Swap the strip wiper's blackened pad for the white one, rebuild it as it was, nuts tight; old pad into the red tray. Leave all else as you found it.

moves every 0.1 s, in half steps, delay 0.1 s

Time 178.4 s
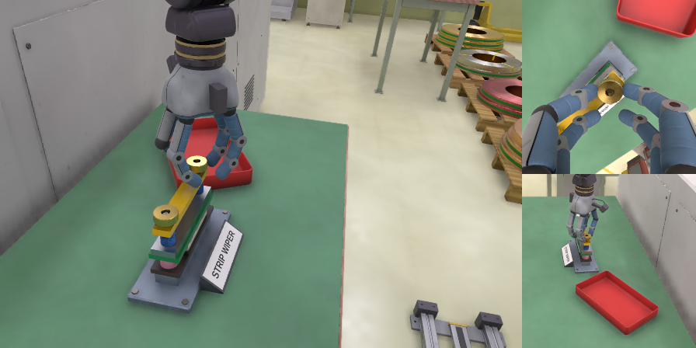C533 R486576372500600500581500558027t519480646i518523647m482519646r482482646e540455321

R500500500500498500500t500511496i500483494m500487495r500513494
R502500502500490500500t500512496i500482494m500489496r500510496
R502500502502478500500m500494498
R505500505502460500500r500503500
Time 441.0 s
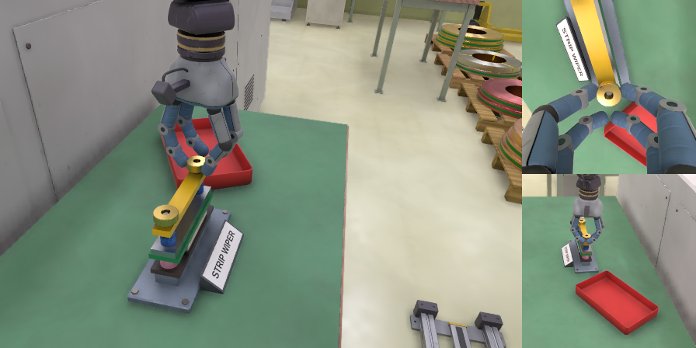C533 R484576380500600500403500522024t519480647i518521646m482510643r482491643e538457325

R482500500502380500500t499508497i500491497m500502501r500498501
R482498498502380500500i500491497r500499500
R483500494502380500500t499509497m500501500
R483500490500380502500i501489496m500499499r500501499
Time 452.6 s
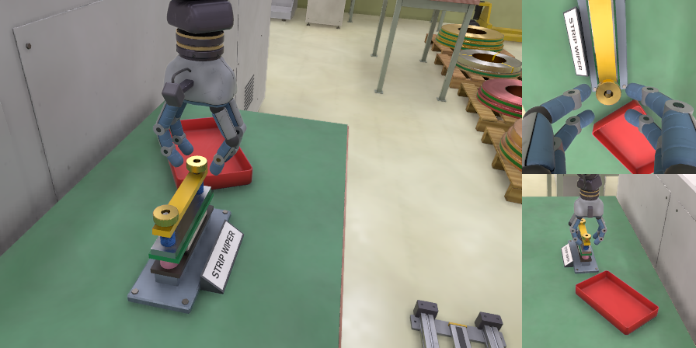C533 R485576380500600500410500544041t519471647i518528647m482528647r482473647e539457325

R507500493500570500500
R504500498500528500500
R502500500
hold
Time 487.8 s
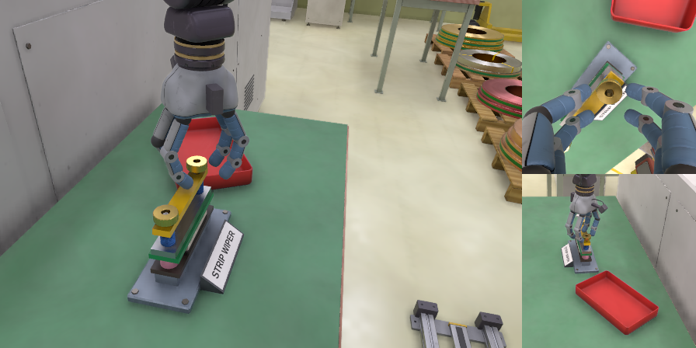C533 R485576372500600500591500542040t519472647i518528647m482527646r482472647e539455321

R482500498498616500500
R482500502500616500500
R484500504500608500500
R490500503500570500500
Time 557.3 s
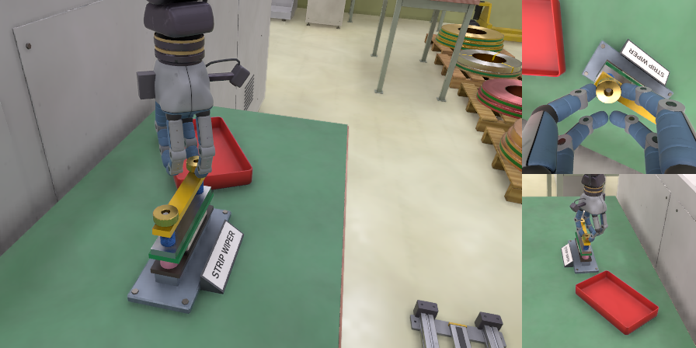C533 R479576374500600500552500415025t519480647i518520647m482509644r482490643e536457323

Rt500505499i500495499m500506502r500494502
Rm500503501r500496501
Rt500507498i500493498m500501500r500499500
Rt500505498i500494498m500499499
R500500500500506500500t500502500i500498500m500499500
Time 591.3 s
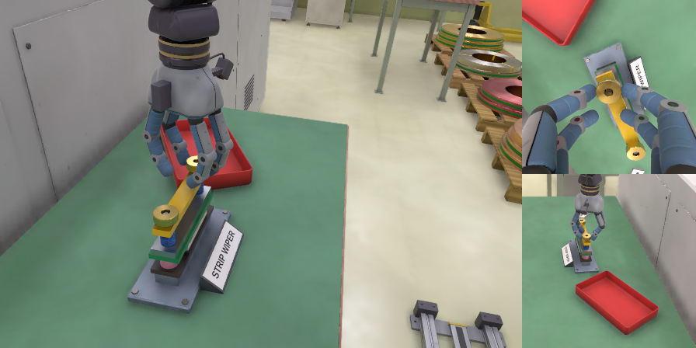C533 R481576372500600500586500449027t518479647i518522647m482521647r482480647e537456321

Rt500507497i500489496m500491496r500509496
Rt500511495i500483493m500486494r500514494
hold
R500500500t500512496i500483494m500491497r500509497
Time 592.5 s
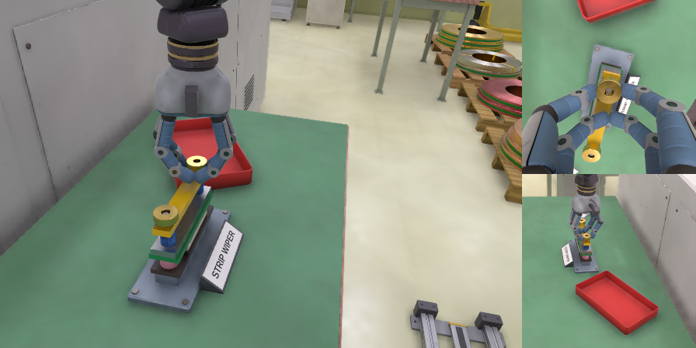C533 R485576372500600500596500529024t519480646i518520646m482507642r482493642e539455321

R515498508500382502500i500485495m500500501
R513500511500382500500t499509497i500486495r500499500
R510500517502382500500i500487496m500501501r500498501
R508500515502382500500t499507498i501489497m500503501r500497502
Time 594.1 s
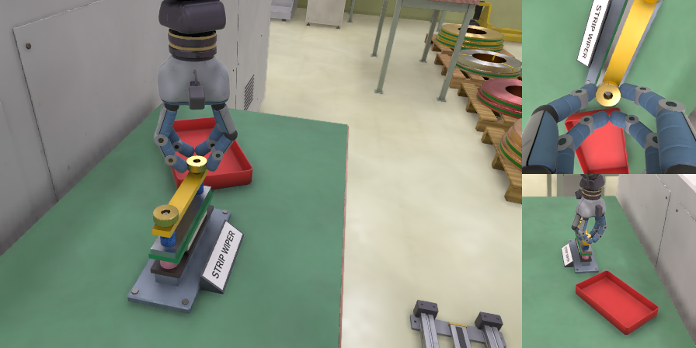C533 R482576380500600500409500459024t519480647i518520646m482509643r482491643e536458326

R485498490500382502500t499506498i502493498m500504501r500496501
R486500485500382500500t499504499i502495499m500506502r500494502
R490500485502382500500t499505498i502494498m500503501r500497501
R492500485502382502500t499509497i502490497m500497499r500503499
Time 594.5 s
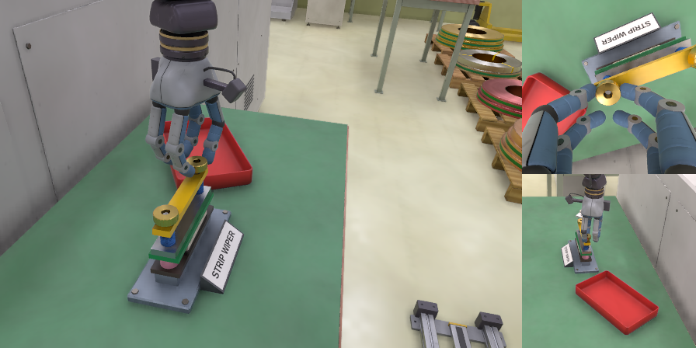C533 R479576378500600500459500409025t519479647i518520647m482513645r482487645e535458325

R500500482502382502500t500510496i502488496m500494498r500506498
R502500482500386500500t500512496i502485495m500492497r500508497
R502500486500406500500t500512496i502485495
R503500490500430500500t499511496i502486495m500498499r500502499
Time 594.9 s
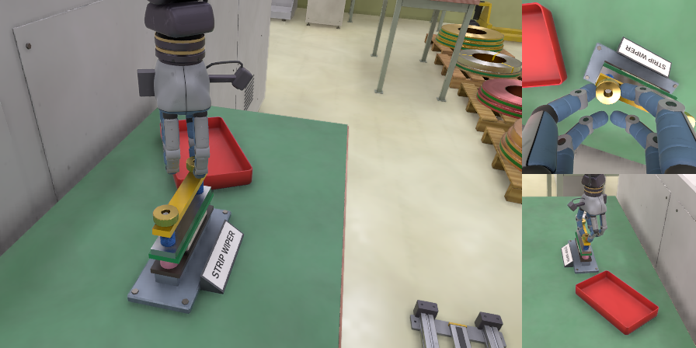C533 R479576374500600500543500410024t519480647i518520646m482507642r482493642e536457323

R501500492500460500500t499510497i502487496m500501500r500499500
Rt499509497i502489496m500502501r500498501
Rt499508497i502490497m500503501r500497501
Ri503491497
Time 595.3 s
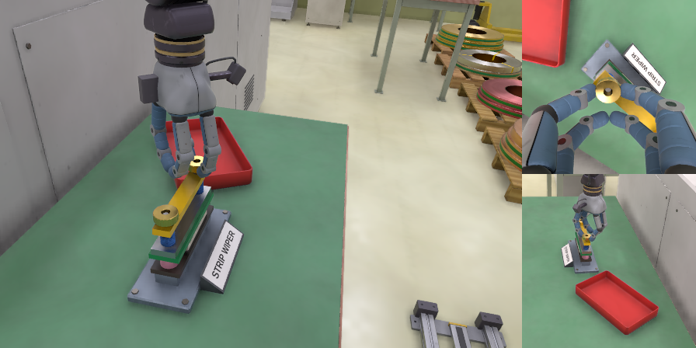C533 R480576373500600500558500418024t519479647i518520646m482509643r482490643e536457322

Rt500506498i502493498
R500500500500506500500t500502500i501498500m500499500r500501500
R500498502500514500500t501500500i500501500
R498500504500528500500m500499500r500501500
R497500506500544500500t500500499i500501500m500501500r500499500
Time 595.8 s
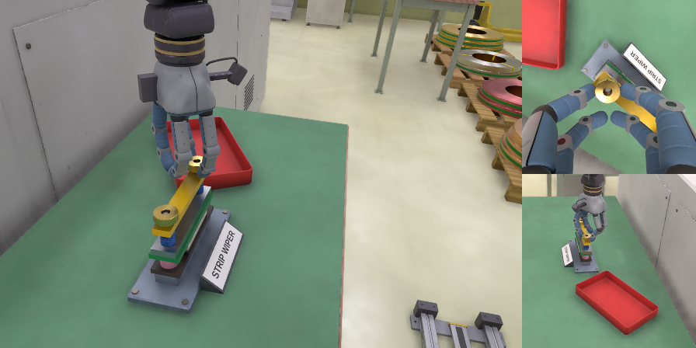C533 R479576373500600500552500415027t519478647i518521647m482509643r482491643e536457322

R497500510500574500500t500499500i500501500m500502500r500498500
R498500514500600500500t500497500i500503500m500504500r500496500
R500500518500614500500t500494500i500507500m500511502r500489502
R502500518498616500500t499493500m500515503r500486503
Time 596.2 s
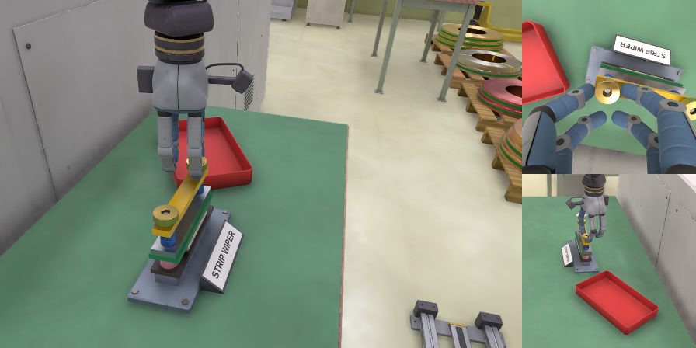C533 R479576376500600500489500401033t519474647i518524647m482513644r482487644e535458324

R506500517498616500500t499496500i500504500m500514503r500487503
R510502515498616500500t499500500r500491502
R514500513500618500500m500505501
R515500510500618498500r500497500
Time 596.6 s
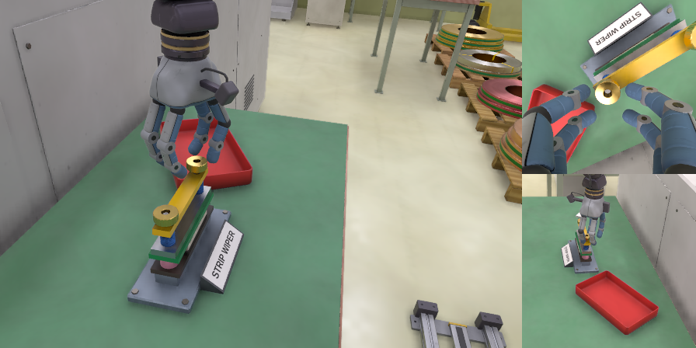C533 R481576379500600500420500440040t518471647i518528647m482526646r482474647e536458325

R517500506498616498500m500502500
R517502504498616500500
R518500500500618500500
R516500496500618500500
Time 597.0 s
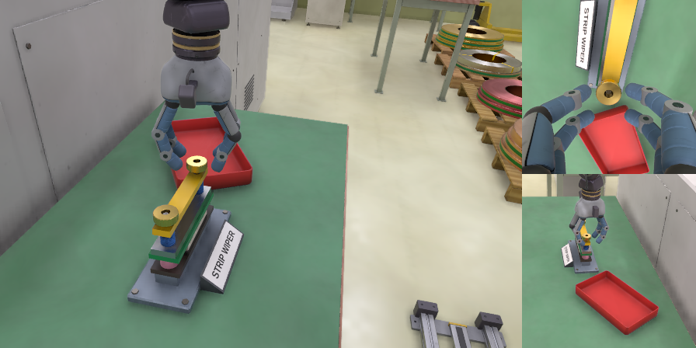C533 R484576380500600500402500518040t518472647i518528647m482528647r482472646e538458326

R515500492500616500500
R515500490498616500500
R513500486498616500500
R508500485498610500500
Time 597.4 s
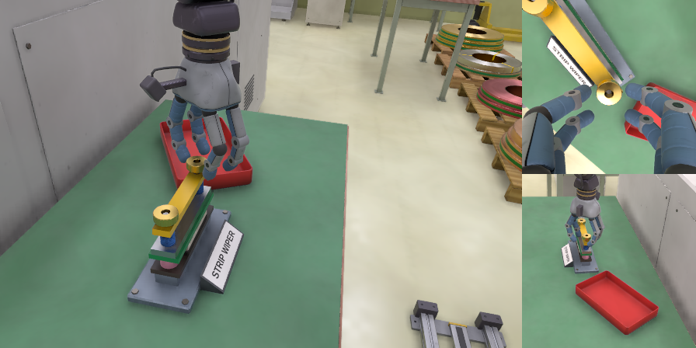C533 R487576379500600500437500578040t518472647i518528647m482528646r482472646e539456325

R505500489500572500500
R502500496500530500500
R500500500
hold
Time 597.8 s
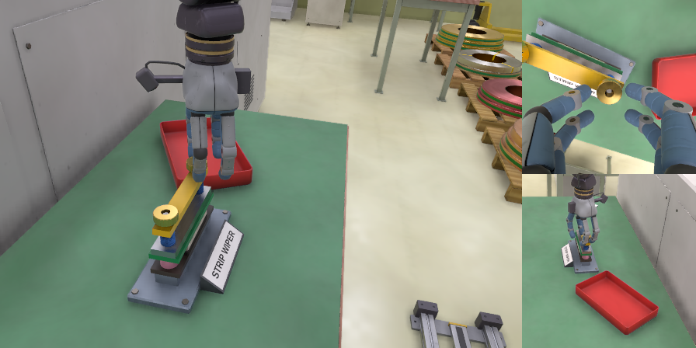C533 R488576377500600500475500597040t518472647i518528647m482528646r482472646e540455323

Rt500503500i500498500m500498500r500501500
Rt500506500i500494500m500495500r500505500
hold
Rt500506500i500494500m500495500r500505500
Rt500505500i500494500m500495500r500505500
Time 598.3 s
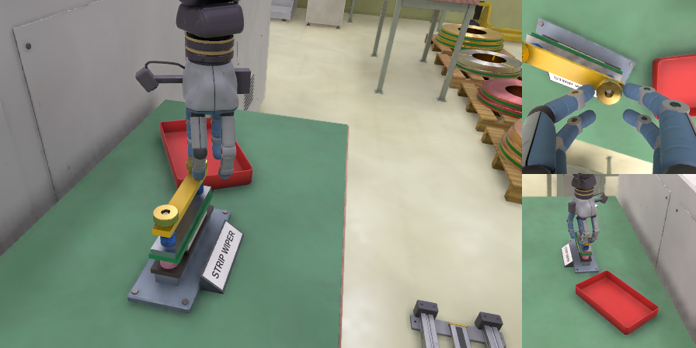C533 R488576377500600500475500597030t518477647i518523647m482524646r482476646e540455323

Ri500499500m500495500r500505500
Rt500503499i500496499m500498500r500502500
Rt500507497i500489496m500493497r500507497
Rt500511495i500483493m500488495r500512495
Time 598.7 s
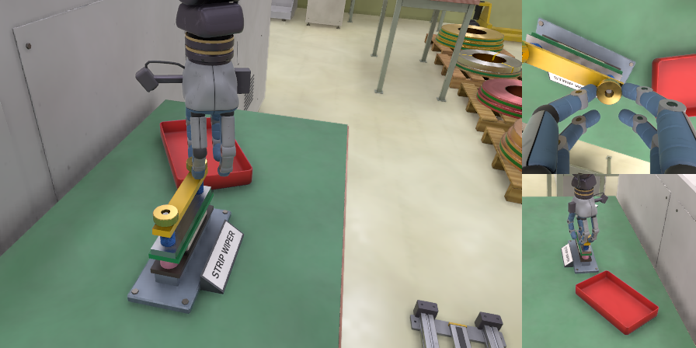C533 R488576377500600500475500597027t518479647i518522647m482520646r482481646e540455323

Rt500512495i500481493m500487495r500513495
R500500500500498500500t500513496m500490497r500510497
R500498500500490500500
R498498502500478500500
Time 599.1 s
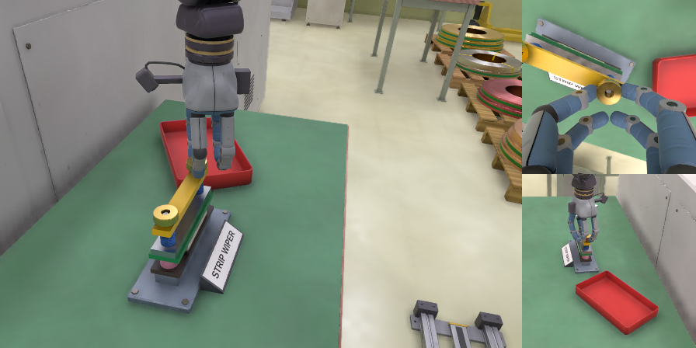C533 R488576377500600500474500597024t518481646i518521646m482507642r482493642e540455323

R497498506500458500500t500511496i500483494m500499500r500501500
R495500509500440500500t500509497i500486496m500503501r500497501
R493500511502418500500t500507498i500489497m500506502r500494502
R491500511502404500500t500505498i500491498m500507502r500493502
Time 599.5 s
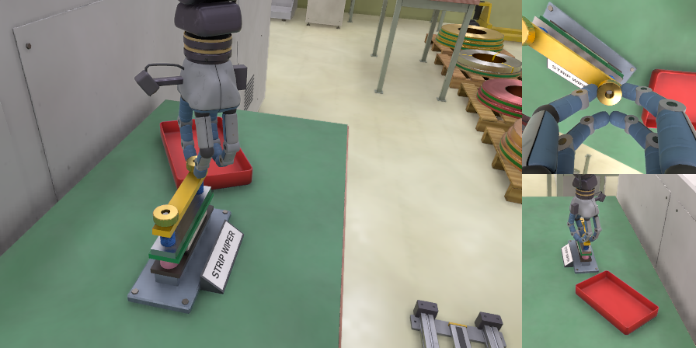C533 R487576378500600500450500587024t519481647i518521647m482507642r482493642e539456324

R487500510500396500500i500493498m500507502r500493502
R487500508500394500500i500492498m500504501r500496501
R485498508502394502500t499508498i500489497m500499500r500501500
R484500504502394502500t499511496i501486495m500494498r500506498
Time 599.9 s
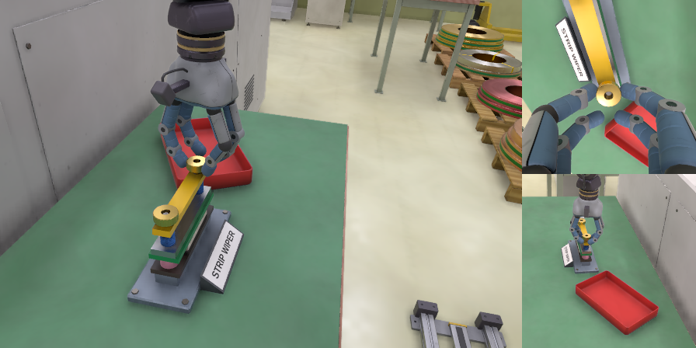C533 R484576380500600500403500525025t519480647i518521647m482515644r482485644e538457325

R484500500502394500500t499510497i501487496m500495499r500505499
R484500500502394500500i501487495m500496498r500504498
R485500494500394500500t499509497i501490497m500501500r500499500
R485500492500392500500i501490496
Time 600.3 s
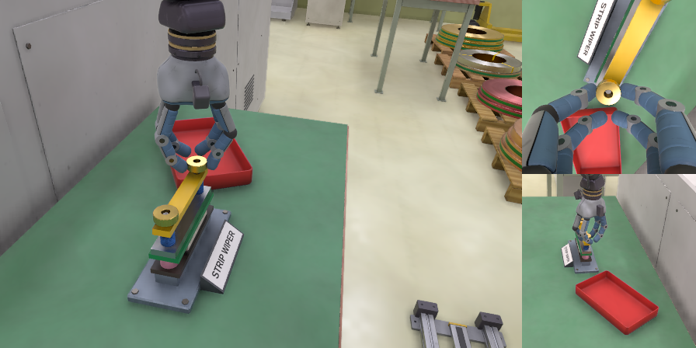C533 R482576379500600500411500454024t519480647i518520646m482510643r482490643e536458326

R487500489502392500500i501490497
R490500485502394502500t499508497i501490497m500502501r500498501
R490498487500394502500t499509497i502489497m500499500r500501500
R494500485500394500500t499512496i502486496m500497499r500503499
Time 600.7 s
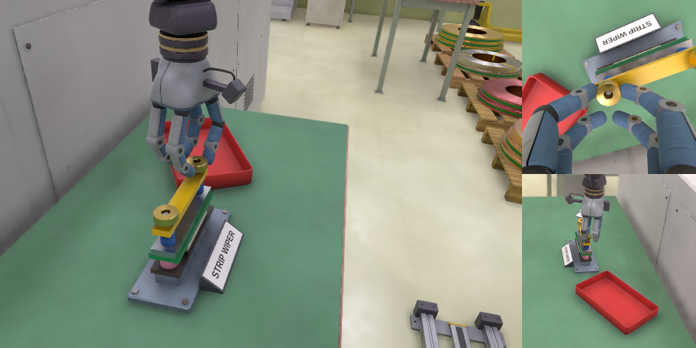C533 R479576377500600500466500406024t519480647i518520646m482512643r482488643e535458324

R500500482500394500500i502485495m500496499r500504499
R502500482500396500500i502485495
R502500486500412500500t499511496i502487496m500499500r500501500
R503500490500432500500t499510497i502489497m500502501r500498501
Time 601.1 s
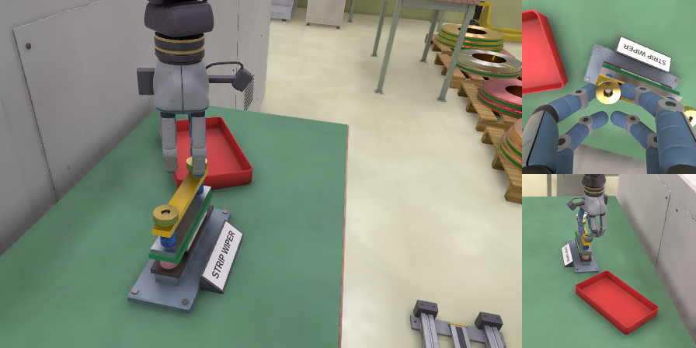C533 R479576374500600500537500407024t519480647i518520647m482508643r482492642e536457323

R501500492500460502500t499508497i502491497m500504501r500496501
Rt500507498i502492498m500505502r500494502
Rt500506498i502494498m500505502
Rt499508497i502492497m500502500r500498500
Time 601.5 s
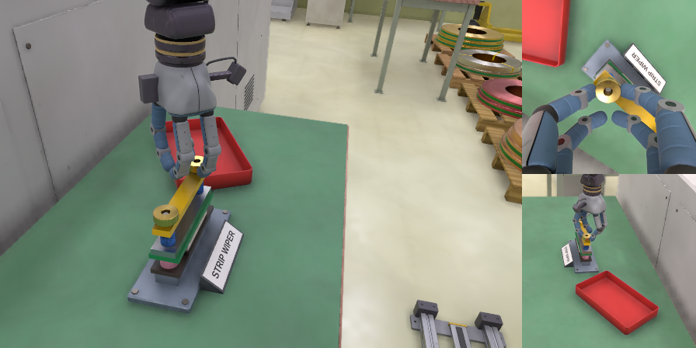C533 R479576373500600500558500419025t519479647i518520647m482512644r482488644e536457322

Ri502492497m500499499r500502499
R500500502500506500500t500503499i501497499m500498499r500502499
R500500502500514500500t501500500i500501500m500499500r500501500
R498500504500528500500t500499500m500501500r500499500
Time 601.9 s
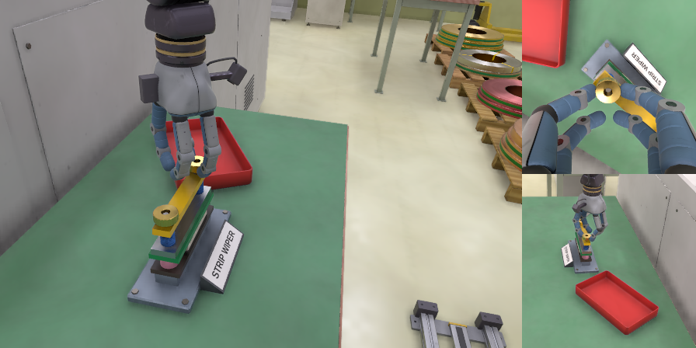C533 R479576373500600500554500416026t519479647i518521647m482512644r482488643e536457322

R497500506500544500500t500499500i500501500r500498500
R497500510500572498500t500499500i500501500m500502500r500497500
R498500514498596498500t500497500i500503500m500504501r500496501
R500500516498608500500t500494500i500506500m500510502r500490502
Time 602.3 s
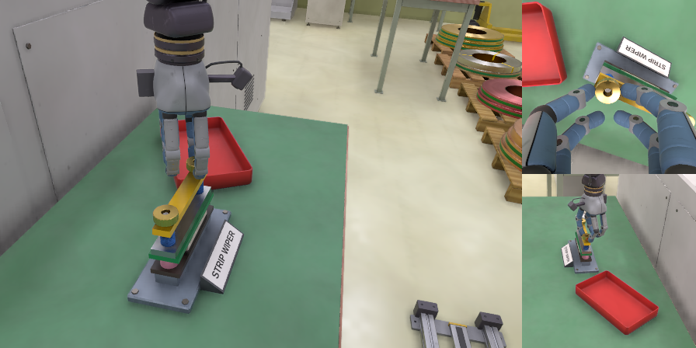C533 R479576375500600500511500401030t519476647i518522647m482514644r482485644e535458324

R502500516500610500500i500506500m500512502r500489502
R504500516500610500500m500510502r500490502
R508500515500610500500t500500499m500507501r500493501
R512500513498610500500r500496501
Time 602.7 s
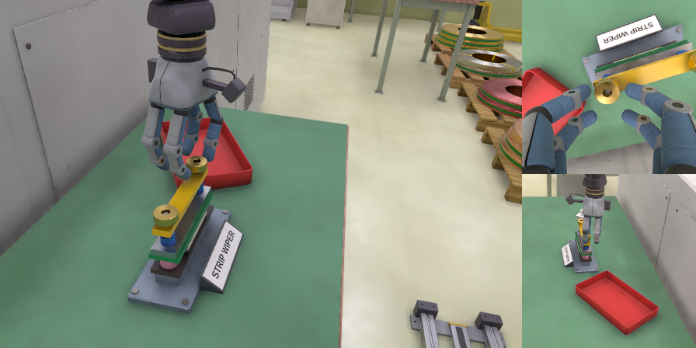C533 R480576379500600500438500421040t519471647i518528647m482526646r482474646e535458325

R513500511498610500500
R515502508498612500500
R517500504500612500500
R516500500500610498500
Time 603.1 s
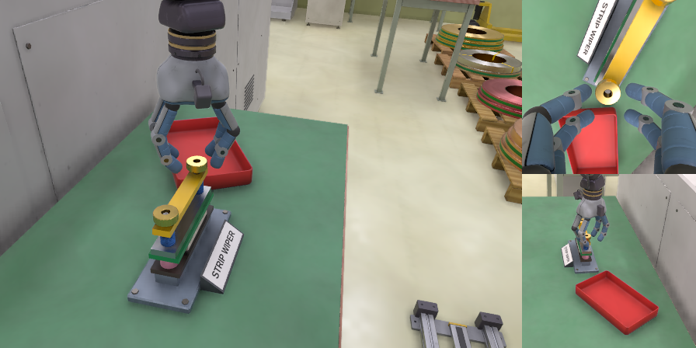C533 R483576380500600500401500487040t519472646i518528647m482527646r482473647e537458326

R516500498498610498500
R516500496498610500500
R515500492500610500500
R513500488500610500500
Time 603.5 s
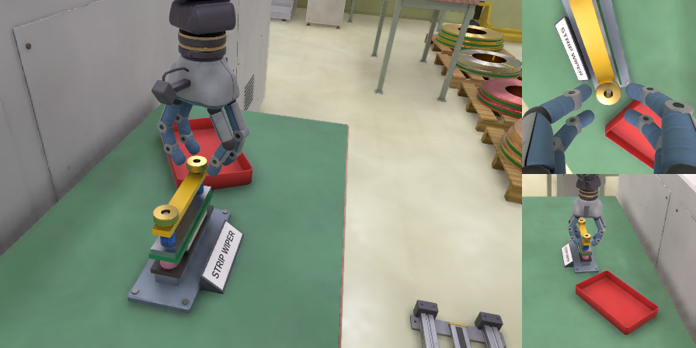C533 R486576380500600500415500552040t519472646i518528647m482527646r482473647e538457325

R511500487500610500500
R508500485498612500500
R504502483498610500500
R500500484498610500500
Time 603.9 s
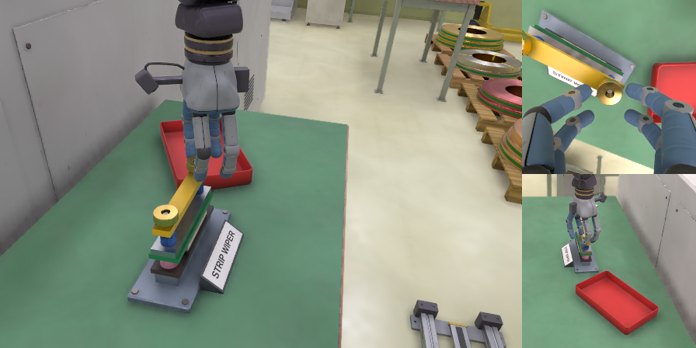C533 R488576376500600500485500599040t519472646i518528647m482527646r482472647e540455323

R498500484500610500500
R496500484500612498500
R492500485498612498500
R488500487498610500500
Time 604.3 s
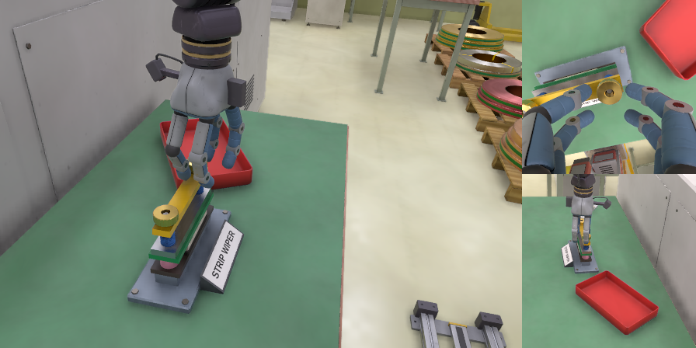C533 R487576373500600500559500581040t519472646i518528647m482527646r482472647e540455321

R487500489500610500500
R487500491500610500500
R485500494500610500500
R484500498498610500500
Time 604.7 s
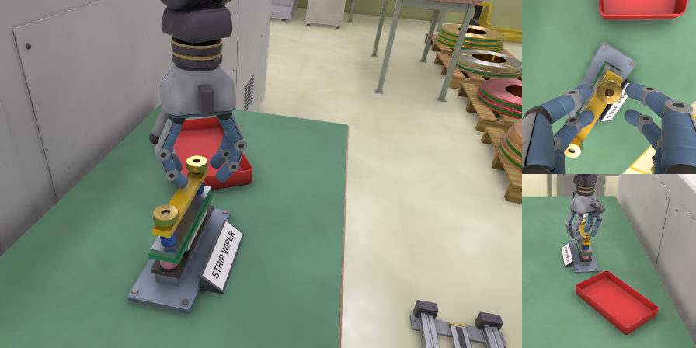C533 R485576371500600500596500527040t519472646i518528647m482527646r482472647e539455321

R482500500498604500500
R490500501500568500500
R496500500500528500500
hold
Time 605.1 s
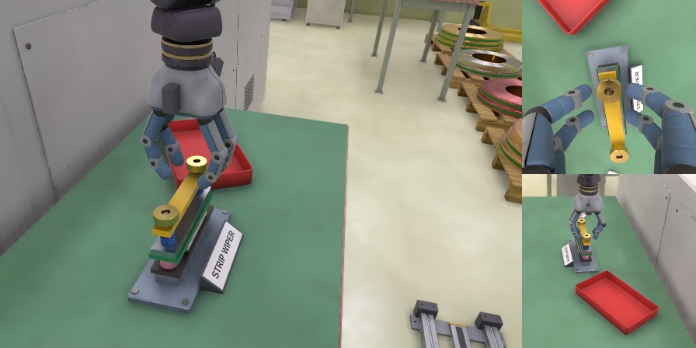C533 R482576371500600500595500468040t519472646i518528647m482527646r482472647e537456321

hold
Rt500501500i500498500m500499500r500502500
Rt500505500i500495500m500496500r500505500
Rt500508500
Rt500504500i500495500m500496500r500505500
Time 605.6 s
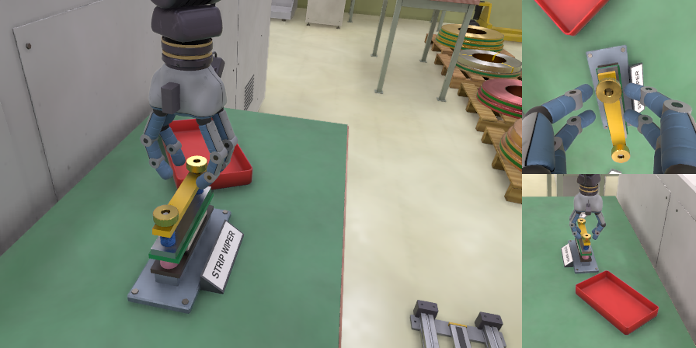C533 R482576371500600500595500468032t519476646i518525647m482525646r482476647e537456321

Rt500504500i500495500m500496500r500505500
Rt500499500i500495500m500496500r500505500
Rm500496500
Rt500502500i500497499m500499500
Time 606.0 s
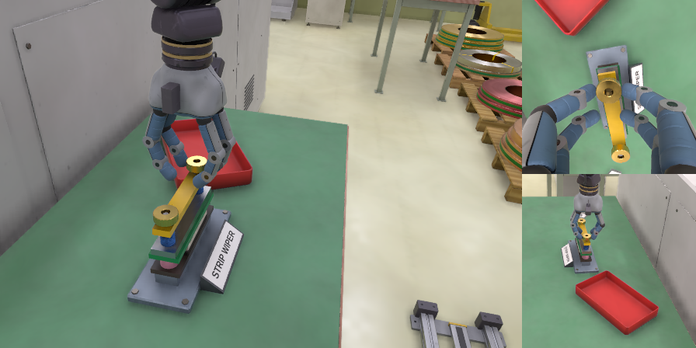C533 R482576371500600500595500468028t519478646i518521647m482520646r482481647e537456321

Rt500507498i500491497m500493498r500507497
Rt500511497i500484494m500488496r500513495
Rt500512496i500482493m500486495r500514494
R502500500500490500500t500512496i500481493m500489496r500511496
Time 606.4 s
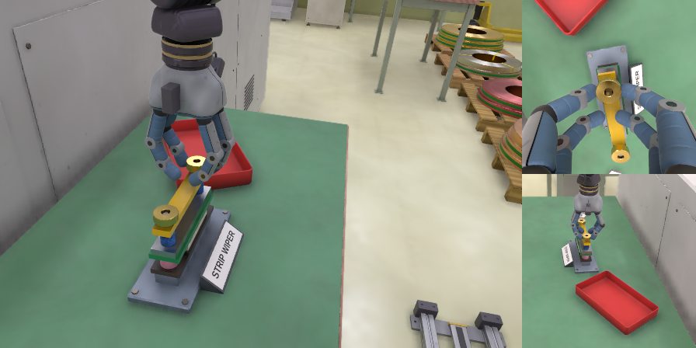C533 R482576371500600500595500468024t519480646i518520646m482513644r482489643e537456321

R504500500500478500500
R506500499500458500500m500497499r500503500
R508500499502440500500i500483494
R512498501502416500500
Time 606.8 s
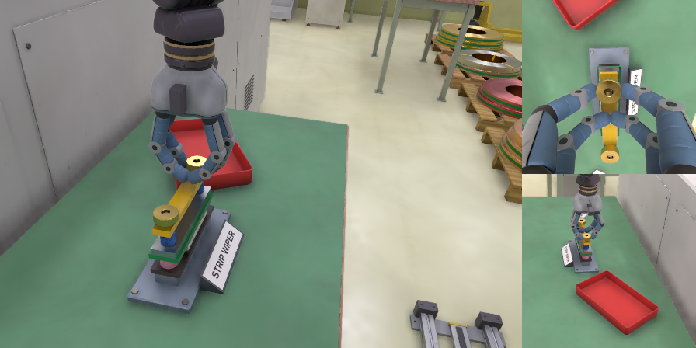C533 R483576371500600500599500488024t519480646i518520646m482508642r482495642e538455321

R515498506502398500500t499510497i500484495m500499500r500501500
R515500508500388500500t499509497i500485495m500501500r500499500
R515500508500386500500t499508498i500487496m500501501r500498501
R513500509500386500500t499507498i500488497m500502501r500497501
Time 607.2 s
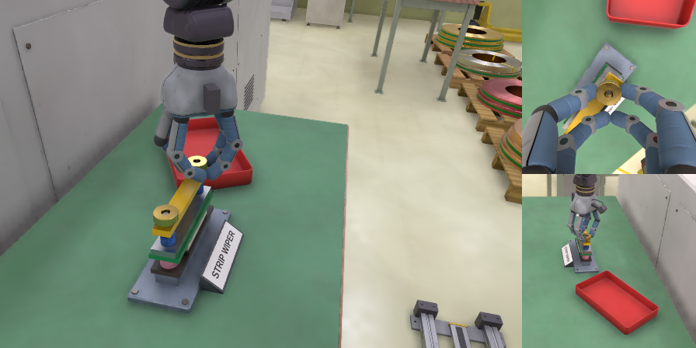C533 R486576372500600500578500563024t519480646i518520647m482509643r482494643e540455321

R510500513502386502500i500489497m500503501r500497501
R506500515500386502500t499506498i500490497m500503501r500496501
R504500516500386500500t500505498i500491497m500504501r500496501
R500500518502388500500i500492497m500504501r500496501
